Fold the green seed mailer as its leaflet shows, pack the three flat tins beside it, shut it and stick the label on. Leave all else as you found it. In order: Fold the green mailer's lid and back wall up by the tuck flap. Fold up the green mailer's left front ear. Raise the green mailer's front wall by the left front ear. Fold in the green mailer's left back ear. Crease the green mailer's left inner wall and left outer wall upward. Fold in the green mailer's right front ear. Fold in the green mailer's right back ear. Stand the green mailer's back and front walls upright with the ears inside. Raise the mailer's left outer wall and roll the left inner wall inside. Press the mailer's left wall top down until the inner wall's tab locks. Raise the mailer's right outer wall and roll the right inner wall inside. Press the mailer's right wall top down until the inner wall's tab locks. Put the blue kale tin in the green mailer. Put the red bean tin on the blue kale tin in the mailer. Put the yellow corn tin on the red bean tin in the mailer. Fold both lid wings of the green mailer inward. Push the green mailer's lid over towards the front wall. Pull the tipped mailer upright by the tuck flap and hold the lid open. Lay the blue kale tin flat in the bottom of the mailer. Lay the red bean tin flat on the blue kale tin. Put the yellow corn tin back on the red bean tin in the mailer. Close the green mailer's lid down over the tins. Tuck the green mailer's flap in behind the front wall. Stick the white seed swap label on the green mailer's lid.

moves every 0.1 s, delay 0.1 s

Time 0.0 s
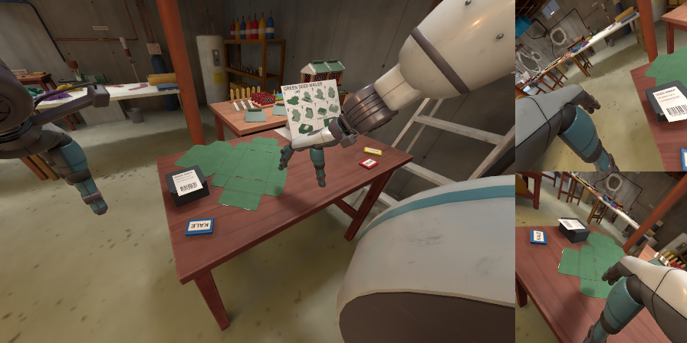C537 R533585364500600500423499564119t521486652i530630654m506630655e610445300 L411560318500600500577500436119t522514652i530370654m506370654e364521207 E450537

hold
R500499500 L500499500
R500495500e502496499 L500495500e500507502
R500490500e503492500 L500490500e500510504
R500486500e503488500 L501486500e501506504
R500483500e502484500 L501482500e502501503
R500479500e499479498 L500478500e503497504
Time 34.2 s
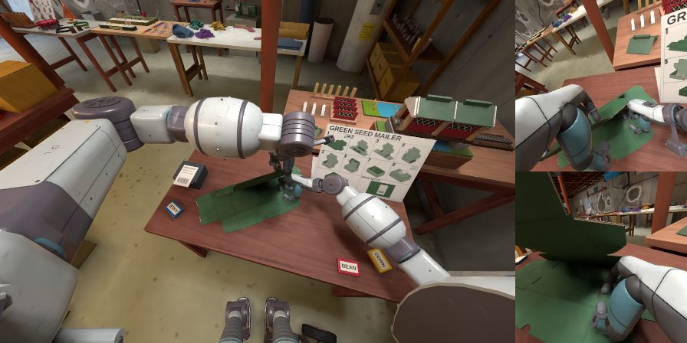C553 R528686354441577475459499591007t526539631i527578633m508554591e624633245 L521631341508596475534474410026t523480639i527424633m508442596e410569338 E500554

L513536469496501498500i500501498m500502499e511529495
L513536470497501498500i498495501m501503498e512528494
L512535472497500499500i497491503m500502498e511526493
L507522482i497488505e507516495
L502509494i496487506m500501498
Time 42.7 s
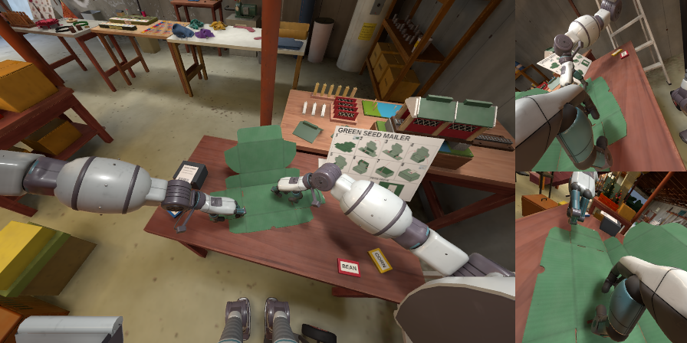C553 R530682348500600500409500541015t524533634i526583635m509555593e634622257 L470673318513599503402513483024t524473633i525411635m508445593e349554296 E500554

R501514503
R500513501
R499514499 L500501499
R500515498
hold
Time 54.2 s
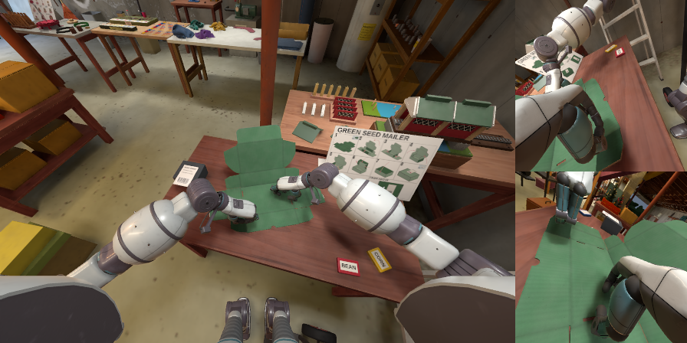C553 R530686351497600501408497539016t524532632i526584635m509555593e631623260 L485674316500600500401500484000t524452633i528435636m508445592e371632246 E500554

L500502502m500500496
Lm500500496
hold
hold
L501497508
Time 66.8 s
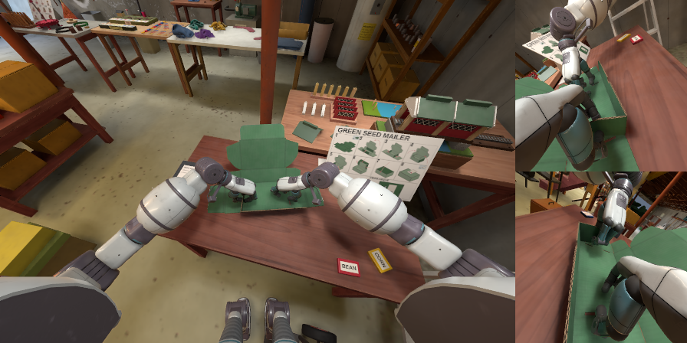C553 R530684348498600500407498536016t524533633i525584639m509555593e632622260 L484679341499600497401499484000t522460632i529441631m508444576e382636261 E500554

R497498485499485499500i501500497 L499511497
R496501483499484500500i500500496 L499508498
R496502483499483500500i500501497 L499506499
R496502483499483500500
R496503483499485500500
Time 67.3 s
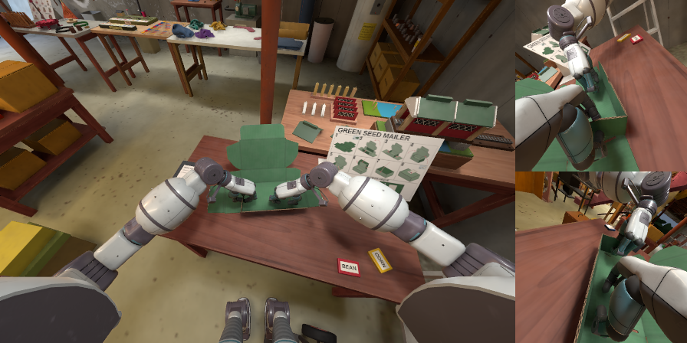C553 R528683340499600501400499508015t524533633i526583635m509555593e633619263 L484678341500600499401499483000t521460633i529441632m508444577e381636261 E500554

R497504489499491500500
R499503496499496500500
hold
hold
hold
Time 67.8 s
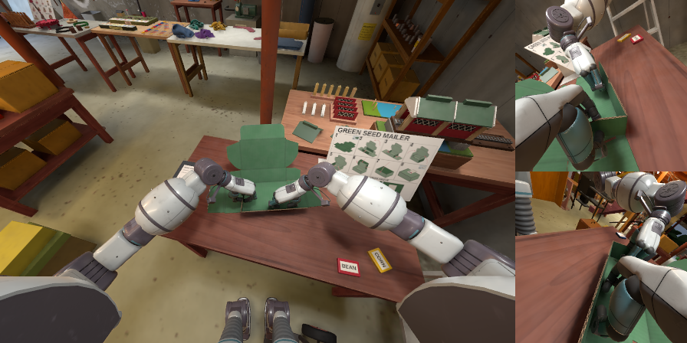C553 R527683337499600500400499496016t524533633i526584635m509555593e633618264 L484678341500600500401500483000t522460633i529441632m508444577e381636260 E500554

hold
R500504499
R500506499
hold
hold
hold
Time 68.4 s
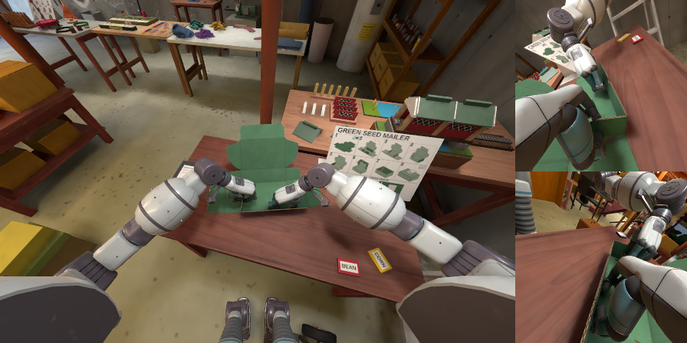C553 R527684337499600500400499496016t524533633i526584635m509555593e633619264 L484678342500600499401500483000t522460633i529441632m508444577e381636260 E500554

R497502491 L496507491
R494502482500501500500 L494507483501501500500
R494502476500503500500t501500500 L494508478500502500500
R496501475499503500500 L497508478500503500500
R499501476499504500500 L500508480500503500500
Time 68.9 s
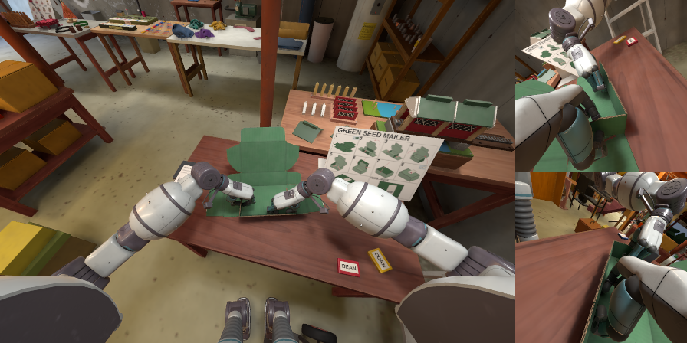C553 R525684329499600500400499498016t523533633i526583635m509555593e634619261 L482678336500600500401500485000t522460633i529441632m508444577e378635257 E500554

R502501477500505500500 L502508482500504500500
R506501478500506500500 L506508485500506501500
R509501480500506500500t502500500 L510508488500507501500
R507502488 L508507493501504500500
hold
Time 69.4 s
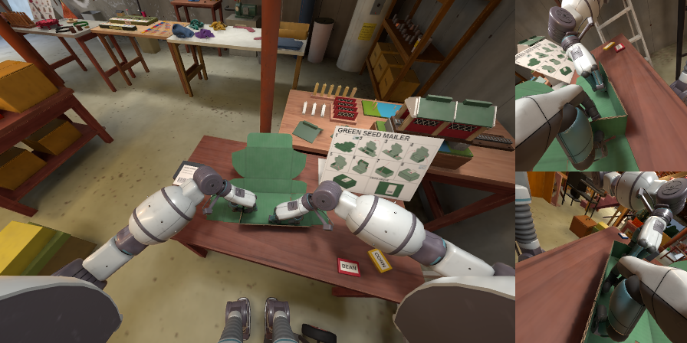C553 R528684318500600500400500508015t524533633i526584635m509555593e640616251 L485678329499600499400499495000t522460633i529441633m508443578e377634256 E500554

R500501500 L501508498
hold
hold
hold
R502500506500508500500t500499501
R504500512500516500500
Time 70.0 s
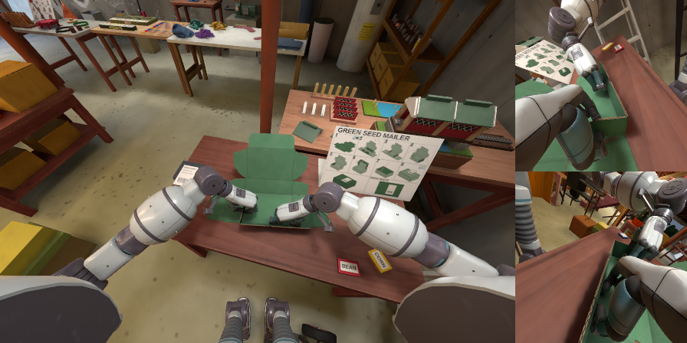C553 R528685318500600500400500508015t525533633i526584635m509555593e641615250 L485678328499600500400499495000t521460633i529442633m508443578e377634256 E500554

R505500514500519500500
R505500514500519500500t499500500
R505500515500519500500
R505500514500519500500
R505501513501519500500e492513482
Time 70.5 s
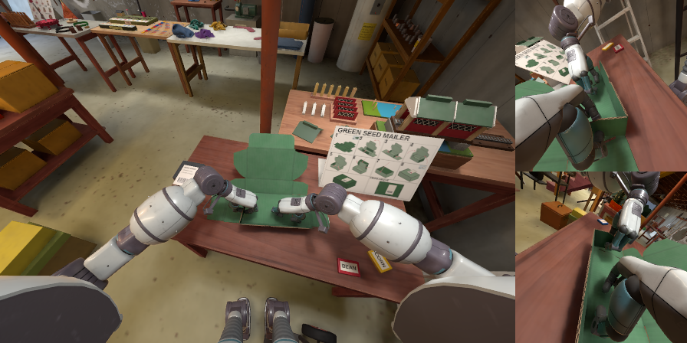C553 R531684325500600499409500542016t524532634i526584635m509555593e640619243 L485678328499600500400499495000t521460633i529442633m508443578e377634256 E500554

R505503512501518500500
R503508507501511500500
R502511504
R500514502
R501516501
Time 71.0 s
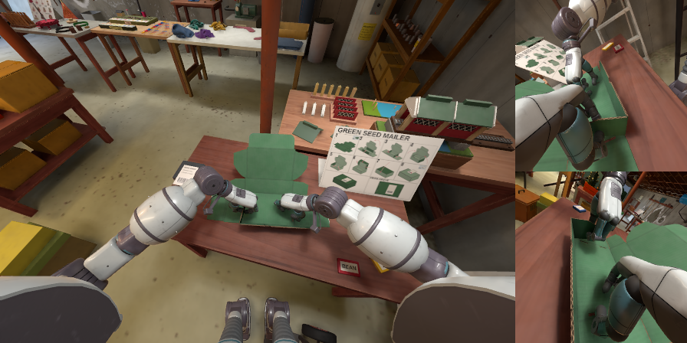C553 R532686330499600500419499559016t524532633i526583634m509555593e637623238 L485678328499600500400499495000t521460633i529441633m508443578e377634256 E500554

R501517500t500500501
Ri499501503 L500508499
Rt500500502
Ri499501504
Rt500500503
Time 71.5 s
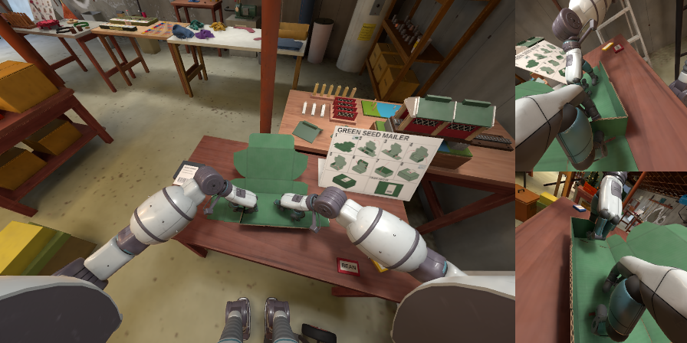C553 R532687330499600501419499559015t524533632i526583633m509555593e637623239 L485678329499600500400499495000t521460633i529441633m508443578e377635257 E500554

Ri499502505 L499509502
L499511505e503504496
Rt500500503 L499513507e504504496
Ri499503505 L500515508e504504496
R501517500499500499500t501500503 L500517508
